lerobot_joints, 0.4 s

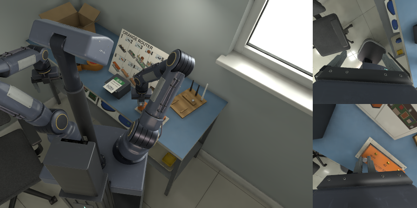R joints 5 35 18 121 -50 40 -136, 380 -149 49, 0 0 -100, 16 -99 0, 13. L joints -8 -11 -14 125 -25 66 29, 280 299 213, 0 0 -100, 41 -91 0, 110. Torso joints 485. Base. Camera -443 -239 1119, 62 0 -79, 11 -99 8
{"right_j1.pos": 5.1, "right_j2.pos": 35.4, "right_j3.pos": 17.8, "right_j4.pos": 120.8, "right_j5.pos": -50.3, "right_j6.pos": 40.4, "right_j7.pos": -136.1, "right_grip.pos": 12, "left_j1.pos": -8.0, "left_j2.pos": -11.3, "left_j3.pos": -13.6, "left_j4.pos": 125.4, "left_j5.pos": -25.0, "left_j6.pos": 65.7, "left_j7.pos": 29.0, "left_grip.pos": 100, "t1.pos": 485.5, "forward.pos": 0.0, "left.pos": 0.0, "turn_left.pos": 0.0}

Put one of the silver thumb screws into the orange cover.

{"right_j1.pos": 5.2, "right_j2.pos": 35.7, "right_j3.pos": 18.1, "right_j4.pos": 120.1, "right_j5.pos": -49.8, "right_j6.pos": 41.0, "right_j7.pos": -136.6, "right_grip.pos": 0, "left_j1.pos": -7.9, "left_j2.pos": -11.2, "left_j3.pos": -13.6, "left_j4.pos": 125.4, "left_j5.pos": -25.0, "left_j6.pos": 65.6, "left_j7.pos": 28.9, "left_grip.pos": 100, "t1.pos": 485.7, "forward.pos": 0.0, "left.pos": 0.0, "turn_left.pos": 0.0}
